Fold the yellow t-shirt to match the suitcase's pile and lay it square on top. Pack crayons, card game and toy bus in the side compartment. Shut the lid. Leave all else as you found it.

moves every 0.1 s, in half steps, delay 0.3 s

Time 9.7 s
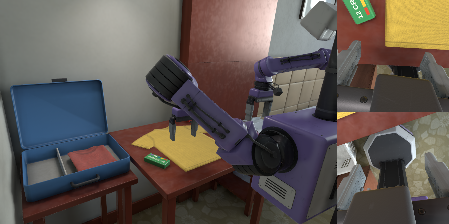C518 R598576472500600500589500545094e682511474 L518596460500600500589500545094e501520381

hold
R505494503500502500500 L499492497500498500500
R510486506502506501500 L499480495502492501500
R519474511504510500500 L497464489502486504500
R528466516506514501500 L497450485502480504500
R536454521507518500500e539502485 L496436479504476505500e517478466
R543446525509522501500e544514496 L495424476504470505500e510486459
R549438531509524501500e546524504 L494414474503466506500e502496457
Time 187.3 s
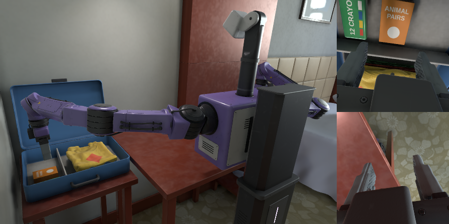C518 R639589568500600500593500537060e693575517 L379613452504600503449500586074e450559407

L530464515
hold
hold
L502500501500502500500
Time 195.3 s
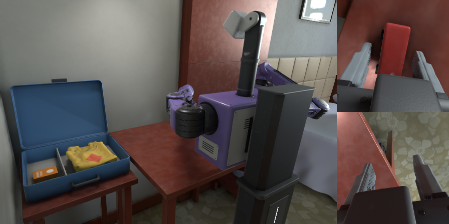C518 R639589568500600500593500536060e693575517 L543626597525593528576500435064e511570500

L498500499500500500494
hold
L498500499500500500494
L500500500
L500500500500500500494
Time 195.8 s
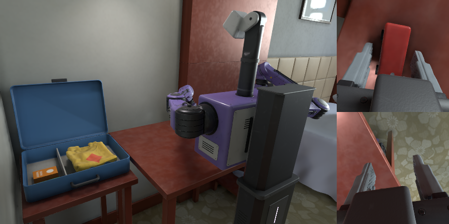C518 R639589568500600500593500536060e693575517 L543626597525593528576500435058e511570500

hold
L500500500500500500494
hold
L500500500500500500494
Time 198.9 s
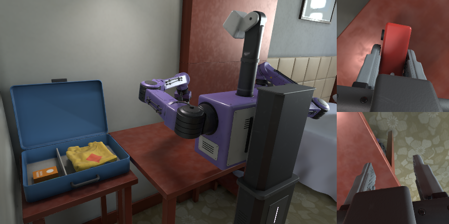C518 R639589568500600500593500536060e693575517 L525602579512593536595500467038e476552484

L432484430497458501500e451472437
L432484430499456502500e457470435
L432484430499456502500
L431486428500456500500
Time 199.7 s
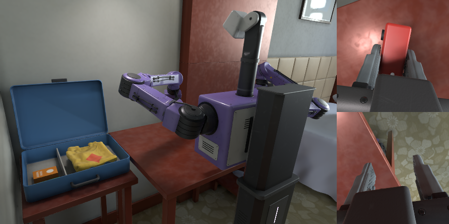C518 R639589568500600500593500536060e693575517 L504597557495592538599500514038e461542464

L425490431497456501500e478488434
L422492432497456501500e479490432
L418494434500456500500e481496433
L417496436500456500500e483498434
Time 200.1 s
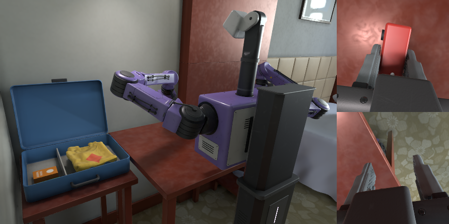C518 R639589568500600500593500536060e693575517 L493595546487593535593499536038e457539453

L414498436500456500500e484502435
L414500436497456501500e484506435
L414500436497456501500
L413500438497456501500
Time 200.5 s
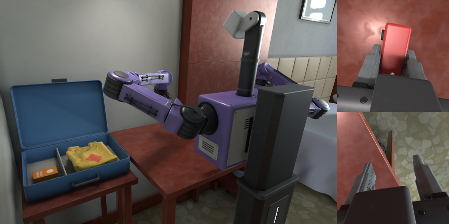C518 R639589568500600500593500536060e693575517 L480594535479593532582499557038e453539442

L412500437500456500500
L413500435500456500500
L413500435500456500500e494520443
L414500436497458501500e493522448
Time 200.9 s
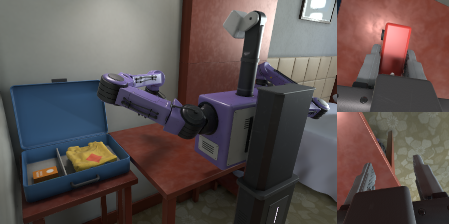C518 R639589568500600500593500536060e693575517 L467594525472593525566500575038e452540432

L414500436497458501500
L414500436497456501500
L414500436499456502500
L415500435500456500500
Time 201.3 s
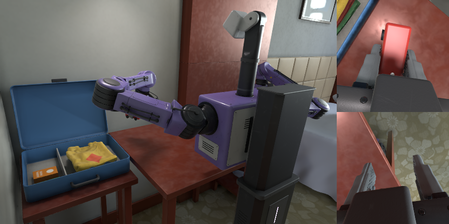C518 R639589568500600500593500536060e693574517 L454594515468593518547499588038e451544423

L415500435500456500500
L414500434500456500500
L415500435497456501500
L414500436497458501500e501526470
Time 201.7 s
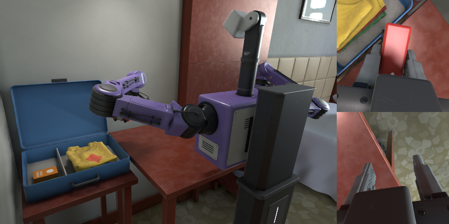C518 R639589568500600500593500536060e693574517 L440594505464593510525499597038e451547415

L413502438497460501500
L410504441499460502500
L404506442499462502500
L400508445500464500500
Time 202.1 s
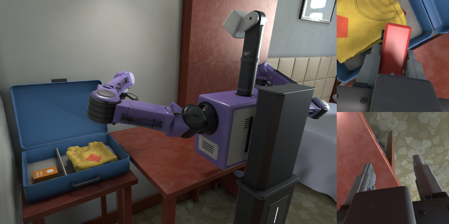C518 R639589568500600500593500536060e693575517 L427594494463593501501500600038e451551410

L397510447500468500500
L392512451500470500500
L391514453499472502500
L392514456499474502500
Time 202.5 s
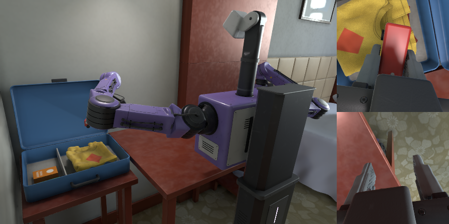C518 R639589568500600500593500536060e693575517 L412595485464593493481500598038e451553408

L397514459501476503500
L400512461501478503500
L405512464501480503500e494498531
L411514467499480502500
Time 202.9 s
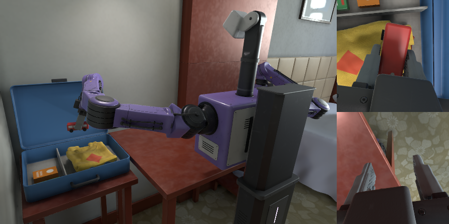C518 R639589568500600500593500536060e693575517 L395598478466593487466501594038e450552410

L419516469499482502500
L426518473501484503500
L435520476501486503500
L442524480501488503500
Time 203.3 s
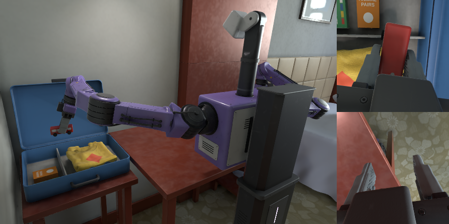C518 R639589567500600500593500536060e693575517 L380600472468593483455501589038e449551416

L451528485
L460532489500494500500
L468534491500494500500
L473534494
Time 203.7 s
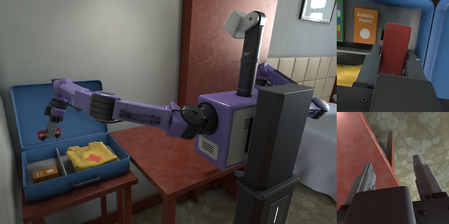C518 R639589567500600500593500536060e693575517 L369604467469593480447500585038e449551423

L478532494
L481530496
L488522497
hold
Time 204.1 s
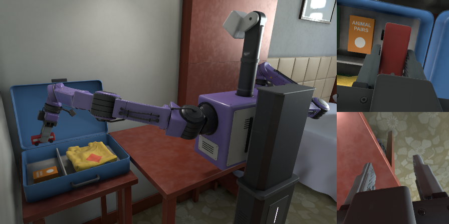C518 R639589568500600500593500536060e693575517 L364609466469593479445501583038e448553428

hold
hold
L501498498500498500500
hold
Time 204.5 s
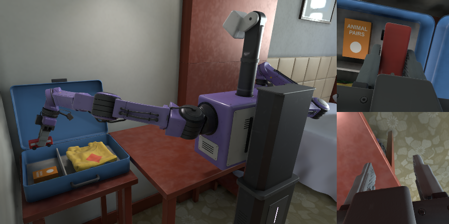C518 R638589568500600500593500536060e693575517 L362613466469593479445500583038e448554430

hold
hold
L497506501
L494514499
hold
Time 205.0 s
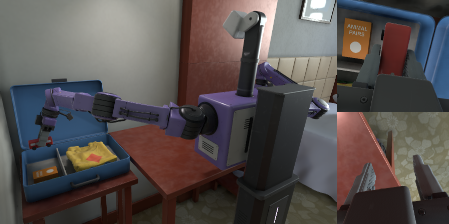C518 R639589568500600500593500536060e693575517 L362612465469593479444500583038e448554430

hold
hold
L500500500
hold
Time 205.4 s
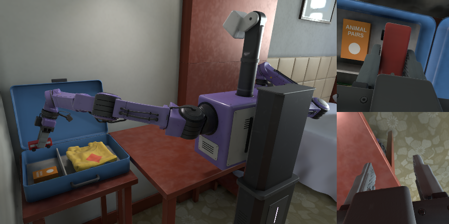C518 R638589568500600500593500536060e693575517 L361614465470593479444501583038e448555431

hold
L500514500
L500530500
L500552500
L499566502
L499572502e497532510
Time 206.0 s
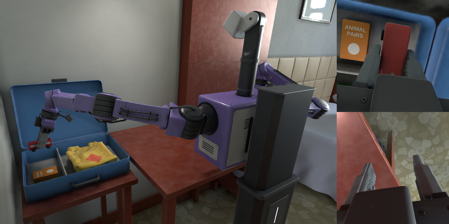C518 R639589568500600500593500536060e693575517 L361615465469593479444500583038e448556431

L501574503
L501566503
L499556502
L499540502
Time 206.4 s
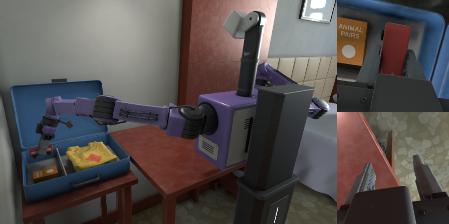C518 R639589568500600500593500536060e693574517 L361625466470593479444501583038e447560433

L500526500
L500518500
L501516498
L500518500
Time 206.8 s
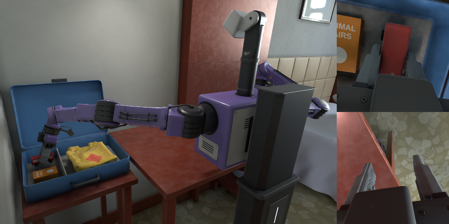C518 R639589568500600500593500536060e693574517 L361634466470593479444501583038e447564435

L500518500
L500516500
L500514500
hold
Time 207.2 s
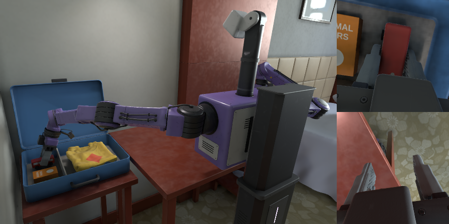C518 R639589568500600500593500536060e693574517 L361637466470593479444500583038e448565436

hold
hold
L500500500500500500520
hold
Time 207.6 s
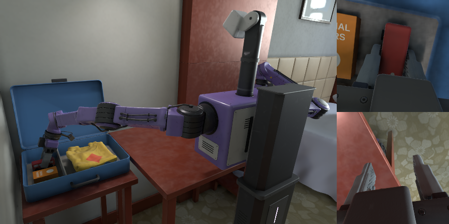C518 R639589568500600500593500536060e693574517 L361639466469593479444500583038e448566437

hold
hold
hold
hold
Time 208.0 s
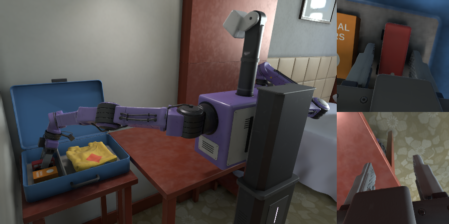C518 R639589568500600500593500536060e693574517 L361639466469593479444500583058e448566437

L502488501
L502476501
L503460502
L506448501
L507436504
L509426505
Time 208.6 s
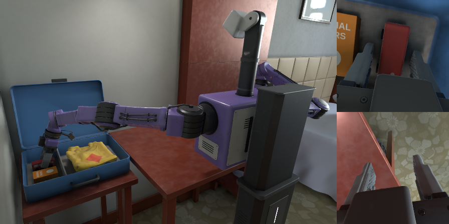C518 R639589568500600500593500536060e693574517 L361636466469593479444500583058e447564435

L511416504501500498500
L519410504502502497500e502470464
L529408505504504493500
L541410505506508490500
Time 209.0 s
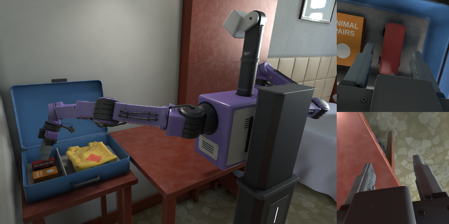C518 R639589568500600500593500536060e693574517 L362626467469593479444500583058e447558432

L553414505508510486500
L563420507510514483500
L570428506509516480500
L577434507510518478500
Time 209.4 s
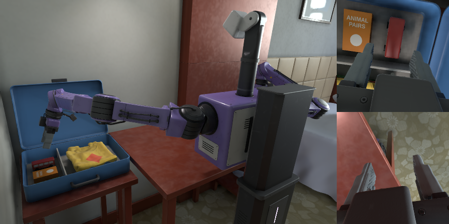C518 R639589568500600500593500536060e693575517 L368611467473595483447500585058e448554424

L580442509510518476500
L584450511510520476500
L585458512509522473500
L587466513507524472500
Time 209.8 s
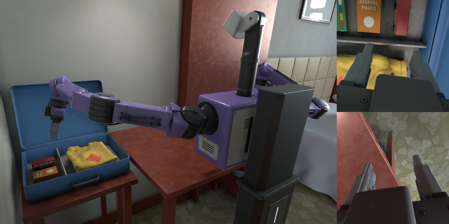C518 R639589568500600500593500536060e693574517 L379600469482598491455500589058e449552415

L589472514507524472500
L589476517506526473500
L589478517506526473500
L588478516506526473500
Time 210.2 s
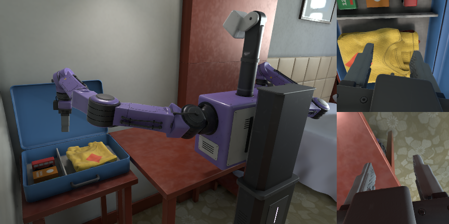C518 R639589568500600500593500536060e693574517 L393594471494600497466501594058e451552410

L583478516506524473500
L575480514505522475500e502504492
L566482513503520479500e501502498
L557486510504516481500e499506497
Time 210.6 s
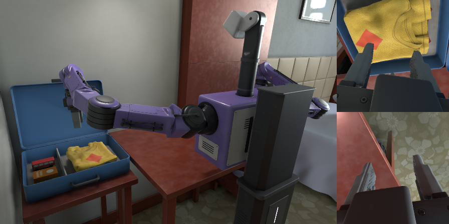C518 R639589568500600500593500536060e693575517 L407590473507600500480501598058e451552407

L546488508504514486500
L535490507503510488500
L523494504
hold
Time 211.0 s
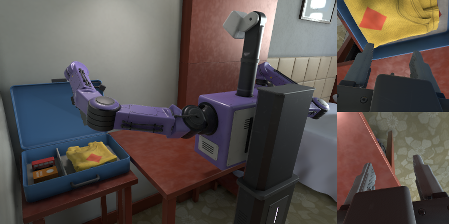C518 R639589568500600500593500536060e693574517 L416587475518598502490500599058e451553406

hold
hold
hold
L493504496499496502494
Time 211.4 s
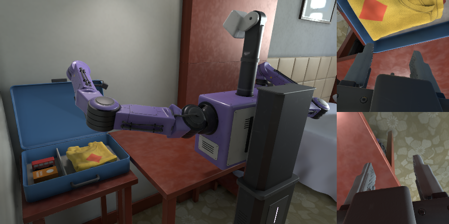C518 R639589568500600500593500536060e693574517 L419587476521598502493500600058e451553406

L483510493498494503500
L475516488499488506494
L467520485499486506500
L458522480498480508494
L450526478497478510500
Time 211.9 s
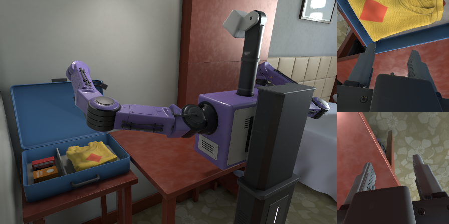C518 R639589568500600500593500536060e693575517 L417588475520598501490501599046e451553406

L445530475497474512496
L440532472496474514500
L438534471496472514500
L436534470496472514500
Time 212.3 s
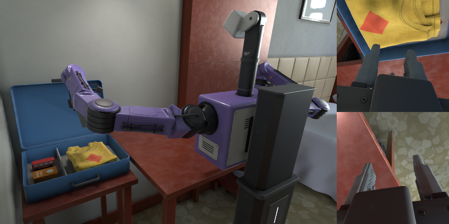C518 R639589568500600500593500536060e693575517 L410592472515599502478501598036e452555405

L438536471496472514500
L438536471496472514500
L440542472496474511500
L443548474497476510500
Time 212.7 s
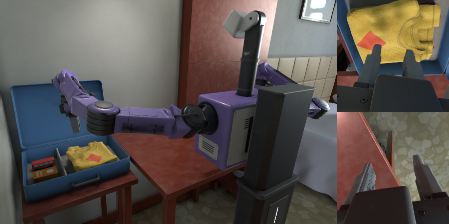C518 R639589568500600500593500536060e693575517 L400597467507600502464501593036e452556405

L446556478498478508500
L451564481499482506500
L461572484500484504500
L469578486499488502500
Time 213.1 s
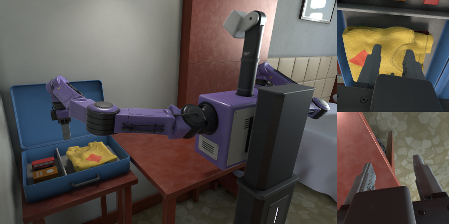C518 R639589568500600500593500536060e693575517 L391605463502600500451501587036e451557406

L479580492
L487578495
L494572499
L497562501
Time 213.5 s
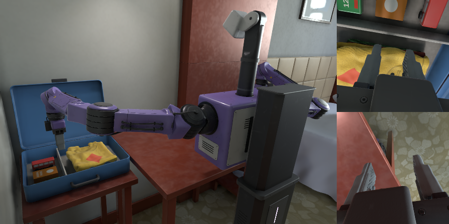C518 R639589567500600500593500536060e693575517 L385616461501600500444501583036e450557408

L500550500
L502538501
L503524502
L505512503
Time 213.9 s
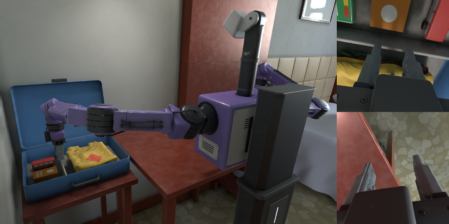C518 R639589568500600500593500536060e693575517 L384627460501600499444501583036e450559410

L509504505
L512502507
L515500511
L515500511
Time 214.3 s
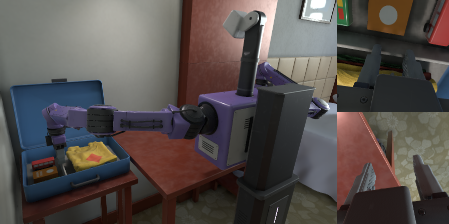C518 R639589568500600500593500536060e693574517 L385630461500600500444501583036e450559410

L515500511
L516502509
L516502509
L515502511
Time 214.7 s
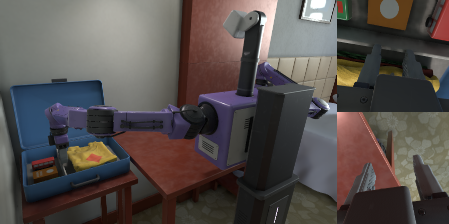C518 R639589568500600500593500536060e693574517 L387630462500600500444500583036e450560409

L513502510e501508494
L509500508
hold
hold
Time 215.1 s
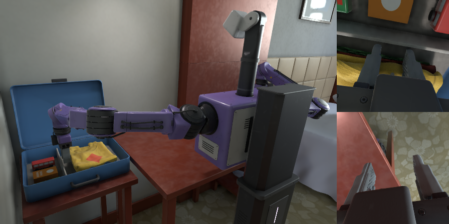C518 R639589568500600500593500536060e693574517 L390631464500600500444500583036e450560408

hold
hold
L494496494500500500530
L487492490
L480488486
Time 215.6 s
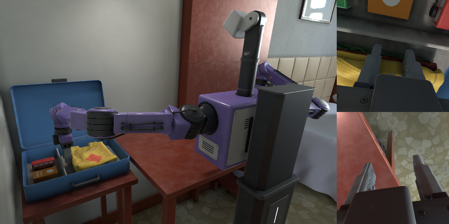C518 R639589568500600500593500536060e693575517 L390631464500600500444500583036e450561408

L480486486
L484478491
L491468495
L498452499
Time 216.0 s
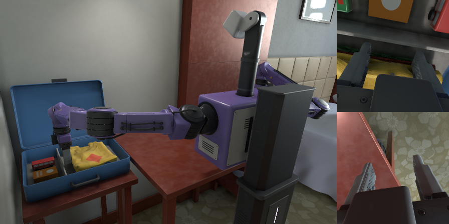C518 R639589568500600500593500536060e693575517 L388629463500600500444500583066e450560408

L503438502
L509424505
L516414512501502498500
L529410522503504495500
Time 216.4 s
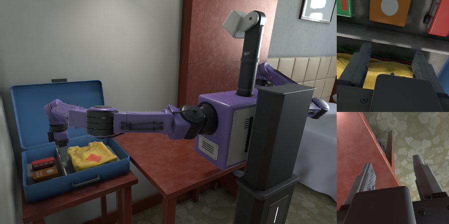C518 R639589568500600500593500536060e693575517 L387624462500600500444500583066e450559408

L541412529505506491500
L552418537506508490500
L559422541505510487500
L563424543505510487500
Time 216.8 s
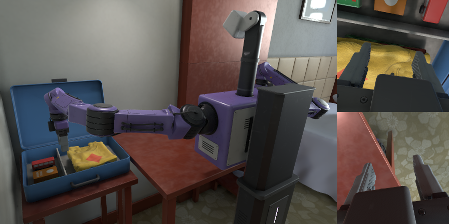C518 R639589568500600500593500536060e693574517 L390611464501600501445500584066e451557407

L564424544505510487500
L566424545506510485500
L566422545506510485500
L565422547508510486500e502474517
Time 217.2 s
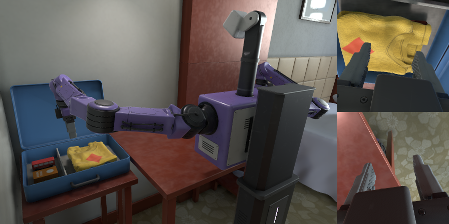C518 R639589568500600500593500536060e693574517 L399598471508600504449500586066e451554407

L565424547508510486500e501474519
L561432542507510488500e501476519
L553440536504508489500
L541452529503506490500
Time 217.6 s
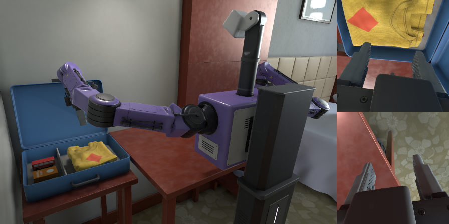C518 R639589568500600500593500536060e693575517 L409586478515599507454500589066e451550410

L532462521504506493500
hold
L510488506
hold
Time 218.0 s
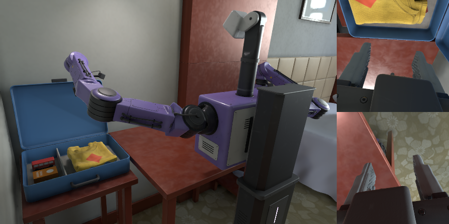C518 R639589568500600500593500536060e693575517 L417576484521597509458500591066e452546412

hold
hold
L498498503501498503500
L498494508500496507500
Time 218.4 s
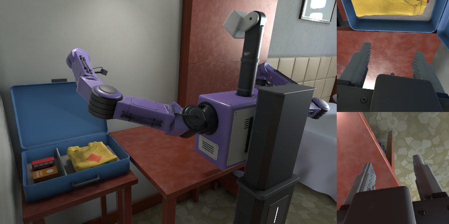C518 R639589568500600500593500536060e693575517 L419574485522597510459500591066e452545412

L495488513502494513500
L495484516502492517500
L495480520502492520500
L494478522503490523500
L491474527503488527500
